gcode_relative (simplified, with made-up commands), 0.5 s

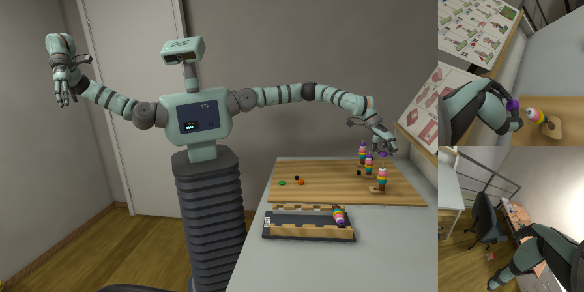R 339 -421 513, 0 0 -100, 100 0 0, 81, tips 13 -10 103, 18 89 104, 3 90 105. L 451 624 166, 0 0 -100, -94 -33 0, 10, tips 15 -23 90, 15 -54 92, 5 -38 53. Base. Camera 1279 -111 565, -95 15 -29, 19 97 -13

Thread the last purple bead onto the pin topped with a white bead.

T1 G91 G1 X-0.2 Y-0.3 Z0.0
T2 G91 G1 X-0.2 Y0.4 Z-23.7 A0.0 B0.0 C0.0 S0.0
